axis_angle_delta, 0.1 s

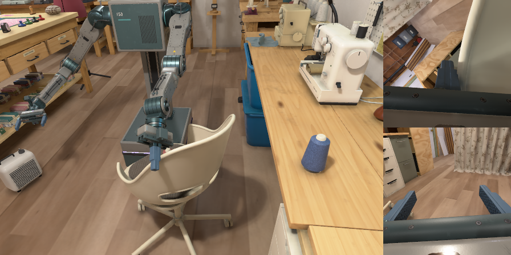R 574 -513 595, 91 41 -7, 41 -91 2, 110. L 993 282 758, 86 13 -50, -46 65 -61, 0. Camera 1533 484 1275, -82 -13 -56, -12 99 -4

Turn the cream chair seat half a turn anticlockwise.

right position: 0.0 0.0 0.0; rotation: -0.61 -0.75 -0.26 0.1
left position: -1.6 6.6 -0.1; rotation: 0.01 0.01 1.00 13.3
